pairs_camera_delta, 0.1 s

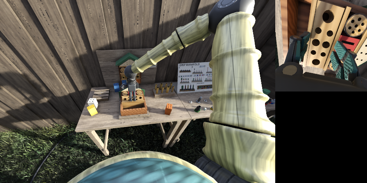R -42 39 770, 1 74 68, -7 -67 74, 64. Base. Camera 668, 0 -74 -67

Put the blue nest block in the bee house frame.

position x=-8 y=-9 z=-1 rotation rx=+0.0 ry=+5.9 rz=+5.4 | base forward=+0 left=+0 turn_left=+0.0
